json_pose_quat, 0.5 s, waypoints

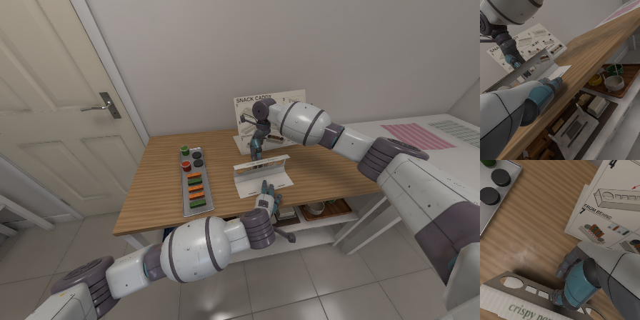R 726 -258 851, -71 12 -69, 69 -7 -72, 29, tips 21 34 153, 30 83 154, 6 83 154. L 513 -212 757, 15 -8 -99, -87 46 -17, 41, tips 72 -128 92, 37 -182 113, 6 -197 116. Camera 217 -22 1390, 70 -20 -68, -27 -96 0
{"right": {"position": [0.726, -0.258, 0.851], "rotation": [0.305, -0.687, -0.611, 0.247], "gripper": 0.029, "thumb": [0.021, 0.034, 0.153], "index": [0.030, 0.083, 0.154], "middle": [0.006, 0.083, 0.154]}, "left": {"position": [0.513, -0.212, 0.757], "rotation": [0.041, -0.514, 0.854, -0.074], "gripper": 0.041, "thumb": [0.072, -0.128, 0.092], "index": [0.037, -0.182, 0.113], "middle": [0.006, -0.197, 0.116]}}

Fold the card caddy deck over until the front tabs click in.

{"right": {"position": [0.727, -0.260, 0.862], "rotation": [0.306, -0.687, -0.611, 0.248], "gripper": 0.031, "thumb": [0.021, 0.032, 0.153], "index": [0.030, 0.083, 0.155], "middle": [0.006, 0.083, 0.153]}, "left": {"position": [0.513, -0.211, 0.748], "rotation": [0.024, -0.515, 0.855, -0.049], "gripper": 0.024, "index": [0.038, -0.176, 0.121], "middle": [0.006, -0.186, 0.129]}}
